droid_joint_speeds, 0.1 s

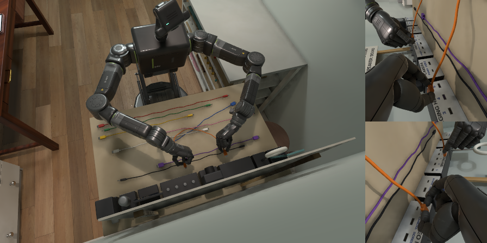R joints 107 29 -87 77 91 -42 -56, 716 -56 69, 65 -2 -76, 2 100 -1, 2, tips 17 35 106, 21 58 108, 6 45 62, -11 44 56, -22 42 51. L joints 108 47 -91 85 112 -32 -85, 701 156 77, 77 -9 -64, 9 99 -3, 3, tips 15 -34 124, 16 -60 125, 6 -45 63, -10 -43 56, -22 -42 51. Torso joints 130. Base. Camera 897 -179 997, -39 18 -90, 30 95 6

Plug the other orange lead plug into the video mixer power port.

[-0.09, -0.14, 0.06, -0.19, 0.08, 0.02, -0.23, 1.00, -0.002, -0.041, 0.029, -0.008, 0.033, 0.030, 0.000, 0.000, 0.000, 0.000, 0.000, 0.000, 0.000, 0.000, 0.000, -0.16, -0.03, 0.16, -0.13, 0.19, -0.12, -0.35, 1.00, 0.000, 0.000, 0.000, 0.000, 0.000, 0.000, 0.000, 0.000, 0.000, 0.000, 0.000, 0.000, 0.000, 0.000, 0.000, 0.000, 0.000, 0.000, 0.00]
